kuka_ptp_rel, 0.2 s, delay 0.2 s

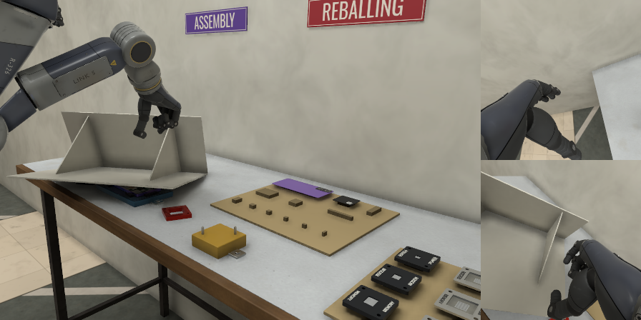R joints 31 -21 7 136 31 -88 -28, 300 -248 159, 0 17 -98, 100 0 0, 33, tips 16 14 108, 16 80 110, 6 43 74, -10 40 66, -22 39 59. L joints 61 91 -54 101 75 -96 35, 493 279 445, 0 0 -100, -100 0 0, 96, tips 15 12 123, 21 -106 124, 4 -106 125, -13 -107 122, -28 -104 102. Torso joints 669. Base. Camera -424 -785 335, 89 38 -25, 40 -92 1

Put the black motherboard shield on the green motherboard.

R: PTP_REL {A1 2.13, A2 7.38, A3 4.40, A4 -4.81, A5 1.20, A6 -4.23, A7 -2.10}
L: PTP_REL {A1 0.10, A2 -0.04, A3 0.06, A4 0.06, A5 0.04, A6 -0.01, A7 -0.04}
